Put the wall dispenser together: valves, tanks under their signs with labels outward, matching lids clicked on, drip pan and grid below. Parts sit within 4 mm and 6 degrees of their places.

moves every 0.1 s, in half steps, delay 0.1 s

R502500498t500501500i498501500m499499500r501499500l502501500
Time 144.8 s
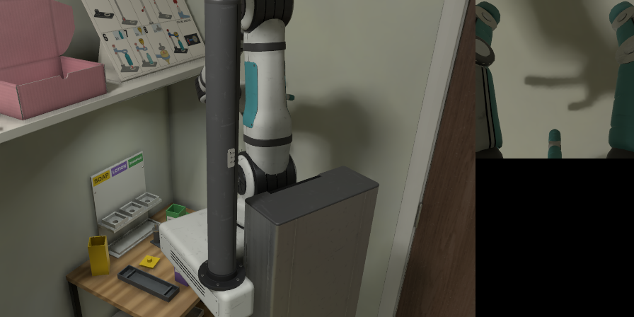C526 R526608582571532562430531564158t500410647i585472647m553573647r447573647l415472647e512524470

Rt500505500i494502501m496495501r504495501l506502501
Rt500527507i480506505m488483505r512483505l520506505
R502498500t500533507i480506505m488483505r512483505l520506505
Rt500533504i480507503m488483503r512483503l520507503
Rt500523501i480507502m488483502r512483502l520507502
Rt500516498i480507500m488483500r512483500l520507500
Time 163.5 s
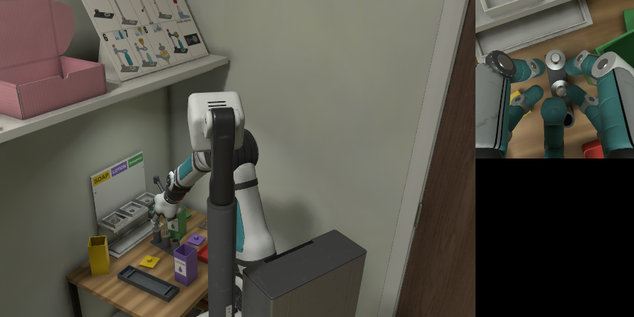C526 R435723584465584542588544485033t500470647i530490647m513518647r512483593l479493647e499611488

hold
hold
hold
R502522500
R502544500
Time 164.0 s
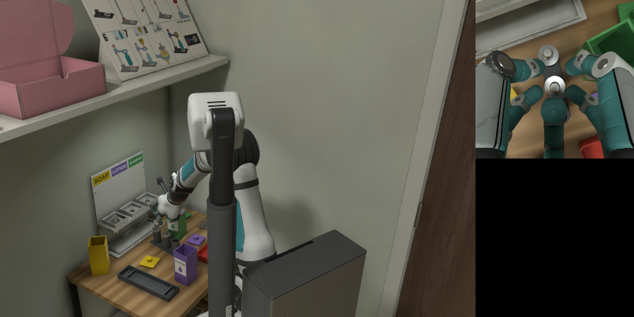C526 R437724585466584542588544484033t500470647i530490647m513518647r512483593l479493647e500610488

R502552500
R504544501
R504526499
hold
hold
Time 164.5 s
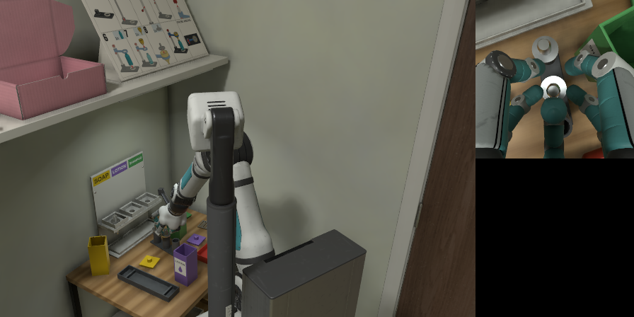C526 R437735585466584542588544484033t500470647i530490647m513518647r512483593l479493647e497613494

hold
Rm495494500l507502500
hold
hold
hold
Rm499498499l503501499
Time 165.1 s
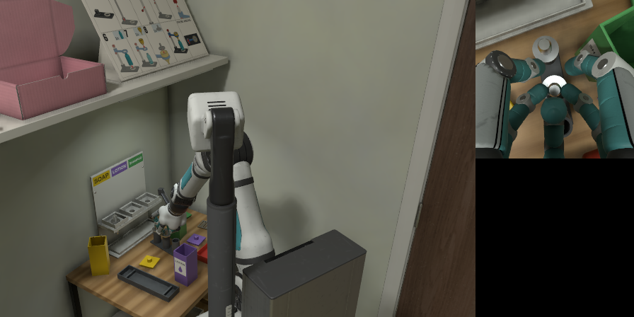C526 R437735585466584542588544484028t500470647i530490647m509513647r512483593l485495647e497613494

Rm499497498l504502499
Rm498496497l505502498
Rm497496497l506503498
Rm496495497l506503497
Rm495495497
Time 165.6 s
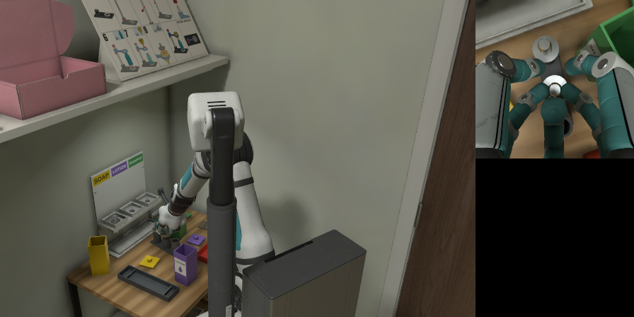C526 R437735585466584542588544484028t500470647i530490647m509512647r512483593l487495647e497613494

hold
hold
R502474500
R502446500
R502420498
R500406500
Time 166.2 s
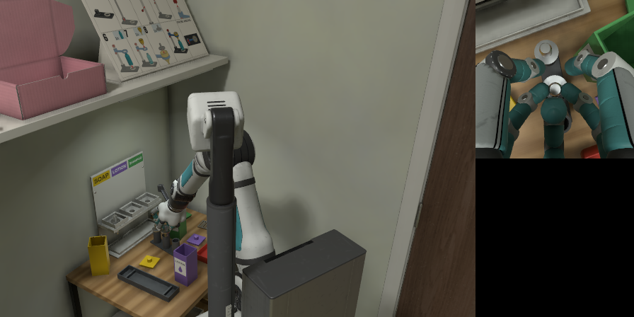C526 R437727585466584542588544484028t500470647i530490647m509512647r512483593l487495647e500611488

R487402505500496500500
R471410512500490500500
R452432520500480500500
R437454527500470500500
R430466529500466502500
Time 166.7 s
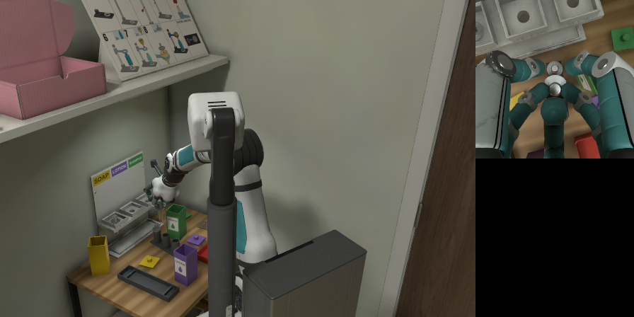C526 R429705588462584539590544494028t500470647i530490647m509511647r512483593l487495647e500610487

R433466526500468502500
R444470520500474502500
R460478516500482500500
R480488508
R496494501
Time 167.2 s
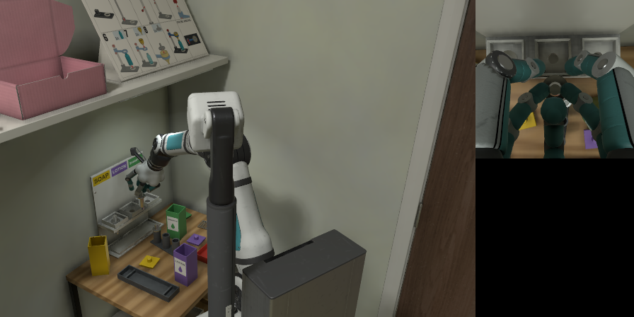C526 R413699594454584528589543515028t500470647i530490647m509511647r512483593l487495647e494614495

R502496498502500502500
hold
hold
R483502513
R464506523
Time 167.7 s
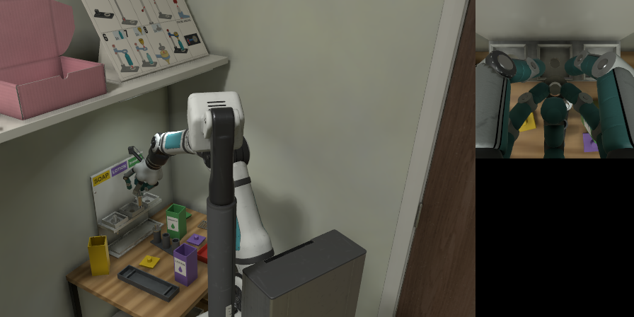C526 R412698594453584529588544515028t500470647i530490647m509511647r512483593l487495647e493615496

R460514524500500502500
R467522519
R481526510
R493528505
R500528500
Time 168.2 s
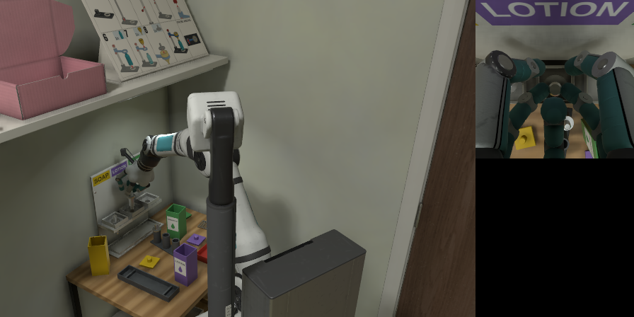C526 R403703599453584528588545515028t500470647i530490647m509511647r512483593l487495647e488620501

R502532498
R504534499
R504538499
R504540501
R502536500
